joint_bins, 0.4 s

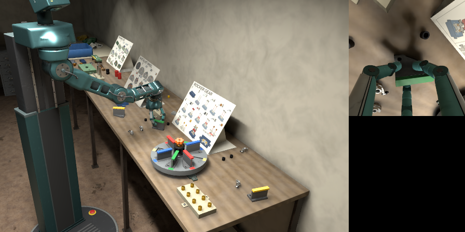R joints -83 51 42 30 -85 93, 123 576 41, 18 6 -98, 96 -23 16, 27, tips 0 -22 152, 19 11 153, -19 11 153. Torso joints 656. Base. Camera 1292 -651 878, -58 69 -42, 76 65 3

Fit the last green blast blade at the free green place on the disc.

128 128 128 128 128 128 18 128 133 128 123 125 128 133 125 128 128 128 128 128
